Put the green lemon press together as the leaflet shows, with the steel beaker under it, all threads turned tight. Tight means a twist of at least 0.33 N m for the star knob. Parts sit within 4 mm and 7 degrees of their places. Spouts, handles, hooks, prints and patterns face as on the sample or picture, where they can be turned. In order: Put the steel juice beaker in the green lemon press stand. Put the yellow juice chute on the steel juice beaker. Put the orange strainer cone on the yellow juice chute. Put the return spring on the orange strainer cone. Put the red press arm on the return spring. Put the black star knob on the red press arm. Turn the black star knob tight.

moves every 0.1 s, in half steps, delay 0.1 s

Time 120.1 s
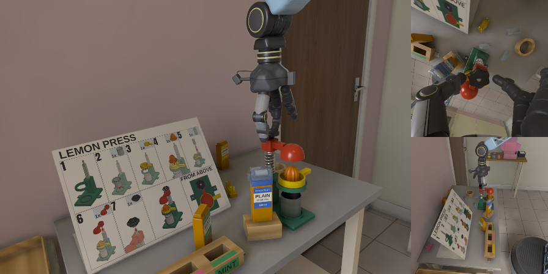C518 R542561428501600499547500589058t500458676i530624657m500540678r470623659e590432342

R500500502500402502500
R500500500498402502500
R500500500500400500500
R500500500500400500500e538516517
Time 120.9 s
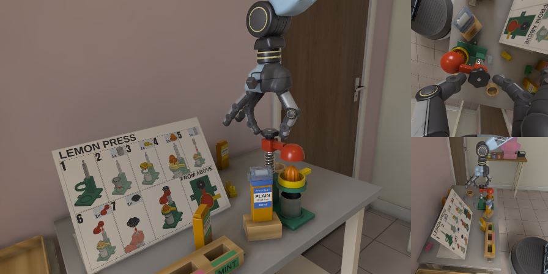C518 R542561428500600500420501560058t500458676i530624657m500540678r470623659e605437348

R500500500498400500500
R500500500500400502500
R500500500500400502500
R500500498500402500500e542530521
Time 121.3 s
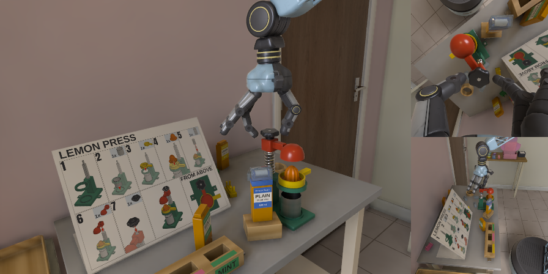C518 R542561428500600499400500493058t500458676i530624657m500540678r470623659e614442353

R500500498500402500500
R500502500500402500500
R500500500500400500500
R500500500500400500500e539538525
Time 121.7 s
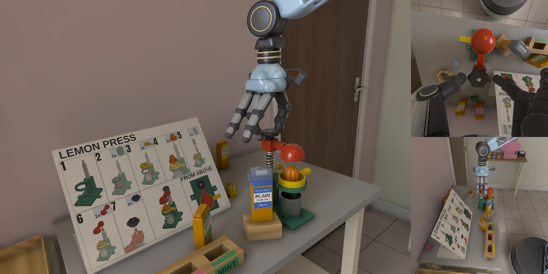C518 R542561427500600500428500430058t500458676i530624657m500540678r470623659e622448357

R502500498500402500500
R502500498498404500500
R500500500500406500500e533542524
R500502500500406500500
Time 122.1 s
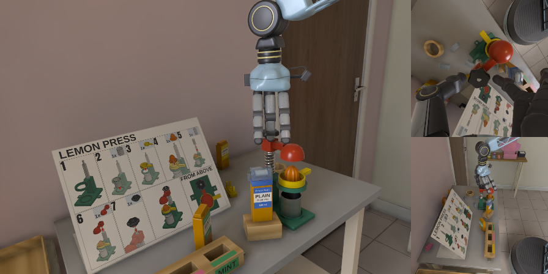C518 R542560427501600499490499400058t500458676i530624657m500540678r470623659e629455361

R502502500500408500500t500501500m500499500r500502498
R500500500500422500500t500504500m500496500
R498500500500442500500t500507499i500498502m500490498r500501499
R500500500500466500500t500501500i500501500m500499500r500502498e511520509
